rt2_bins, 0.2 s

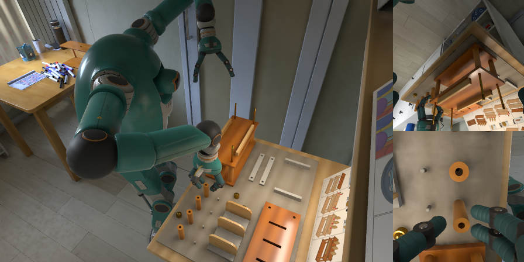R 302 -358 68, -4 3 -100, -90 43 5, 26, tips 0 -22 145, 12 21 146, -12 21 146. L 328 34 250, 12 -48 -87, 98 20 3, 126, tips 0 75 145, 12 -74 147, -12 -74 147. Base. Camera 323 -867 753, -6 75 -66, 100 4 -5

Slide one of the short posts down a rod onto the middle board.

0 128 128 128 128 128 128 218 128 131 128 128 125 128 128 125 128 128 128 128 128 128 128 0 128 128 128 128 128 128 128 128 128 128 128 128
